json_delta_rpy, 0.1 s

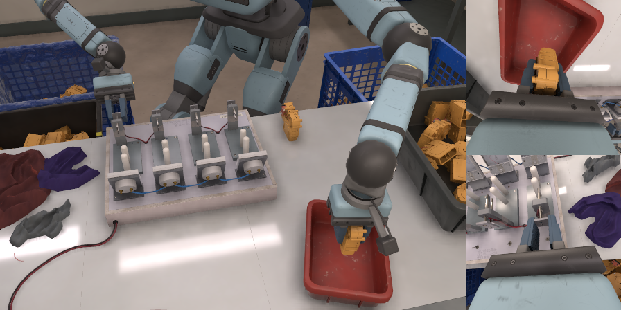R 633 73 114, 61 62 -50, 71 -70 0, 19. L 659 695 118, 1 -1 -100, 56 -83 1, 29. Camera 1174 775 753, -61 -40 -68, -55 84 0

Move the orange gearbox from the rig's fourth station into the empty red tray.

{"right": {"grip": 0.14}, "left": {"position": {"x": -0.5, "y": -0.1, "z": -3.8}, "grip": 0.00}}
